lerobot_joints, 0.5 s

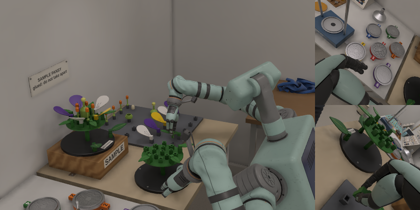R joints 88 66 -44 80 147 -103 -26, 612 -213 843, 0 0 -100, -5 100 0, 3, tips 13 27 105, 13 49 105, 5 37 58. L joints 158 147 -75 133 -98 123 -108, 329 352 1038, 36 -80 -48, -52 -60 62, 81, tips 13 10 103, 18 -89 104, 3 -89 105. Torso joints 72. Base. Camera -77 1222 1680, 43 -81 -41, -89 -46 -3
{"right_j1.pos": 88.0, "right_j2.pos": 65.6, "right_j3.pos": -44.5, "right_j4.pos": 80.0, "right_j5.pos": 147.0, "right_j6.pos": -102.9, "right_j7.pos": -25.6, "right_grip.pos": 4, "right_thumb_x.pos": 12.6, "right_thumb_y.pos": 27.2, "right_thumb_z.pos": 104.7, "right_index_x.pos": 13.3, "right_index_y.pos": 48.8, "right_index_z.pos": 105.4, "right_middle_x.pos": 5.4, "right_middle_y.pos": 37.0, "right_middle_z.pos": 57.9, "left_j1.pos": 158.1, "left_j2.pos": 146.6, "left_j3.pos": -75.3, "left_j4.pos": 133.2, "left_j5.pos": -98.0, "left_j6.pos": 122.7, "left_j7.pos": -108.3, "left_grip.pos": 100, "left_thumb_x.pos": 12.7, "left_thumb_y.pos": 10.3, "left_thumb_z.pos": 103.3, "left_index_x.pos": 17.8, "left_index_y.pos": -89.0, "left_index_z.pos": 104.3, "left_middle_x.pos": 3.4, "left_middle_y.pos": -89.5, "left_middle_z.pos": 105.3, "t1.pos": 72.0, "forward.pos": 0.0, "left.pos": 0.0, "turn_left.pos": 0.0}

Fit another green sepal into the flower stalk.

{"right_j1.pos": 103.5, "right_j2.pos": 57.5, "right_j3.pos": -48.2, "right_j4.pos": 76.4, "right_j5.pos": 147.9, "right_j6.pos": -106.3, "right_j7.pos": -12.3, "right_grip.pos": 0, "right_thumb_x.pos": 12.9, "right_thumb_y.pos": 32.6, "right_thumb_z.pos": 102.9, "right_index_x.pos": 14.2, "right_index_y.pos": 43.2, "right_index_z.pos": 103.7, "right_middle_x.pos": 5.4, "right_middle_y.pos": 36.9, "right_middle_z.pos": 58.3, "left_j1.pos": 158.1, "left_j2.pos": 146.6, "left_j3.pos": -75.3, "left_j4.pos": 133.2, "left_j5.pos": -98.0, "left_j6.pos": 122.7, "left_j7.pos": -108.3, "left_grip.pos": 100, "left_thumb_x.pos": 12.7, "left_thumb_y.pos": 10.3, "left_thumb_z.pos": 103.3, "left_index_x.pos": 17.8, "left_index_y.pos": -89.0, "left_index_z.pos": 104.3, "left_middle_x.pos": 3.4, "left_middle_y.pos": -89.5, "left_middle_z.pos": 105.3, "t1.pos": 72.0, "forward.pos": 0.0, "left.pos": 0.0, "turn_left.pos": 0.0}
